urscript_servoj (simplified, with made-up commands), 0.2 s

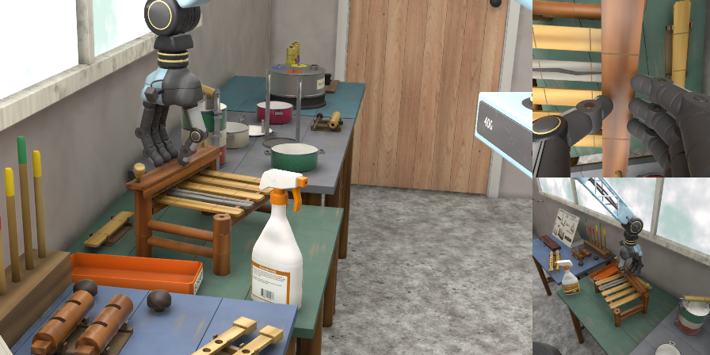R joints 28 48 -5 90 6 42 -6, 688 -385 181, 0 0 -100, 87 -50 0, 18, tips 0 -22 176, 30 19 179, 0 19 178, -30 19 178. Torso joints 469. Camera 698 1229 654, -12 -94 -31, -99 11 3
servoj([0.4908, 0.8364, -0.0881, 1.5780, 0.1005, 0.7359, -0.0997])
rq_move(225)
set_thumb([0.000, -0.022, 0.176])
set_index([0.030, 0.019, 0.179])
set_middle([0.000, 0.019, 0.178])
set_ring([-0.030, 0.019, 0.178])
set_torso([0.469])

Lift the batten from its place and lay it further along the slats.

servoj([0.4920, 0.8510, -0.0866, 1.5784, 0.1018, 0.7202, -0.1006])
rq_move(250)
set_thumb([0.000, 0.005, 0.163])
set_index([0.030, 0.004, 0.173])
set_middle([0.000, 0.004, 0.173])
set_ring([-0.030, 0.005, 0.173])
